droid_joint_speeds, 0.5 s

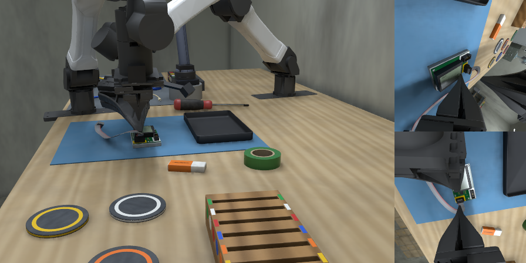R joints 12 33 75 76 88 20, 402 -204 65, -9 1 -100, 14 99 0, 0. L joints 70 51 67 23 122 -50, 365 -198 29, 68 -31 -66, 64 -18 74, 0. Camera 1124 -310 248, -91 28 -29, 30 95 -2

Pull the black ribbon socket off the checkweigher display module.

[0.00, 0.00, 0.00, 0.00, -0.02, -0.01, 0.82, 0.00, 0.00, 0.00, 0.00, 0.00, 0.00, 1.00]
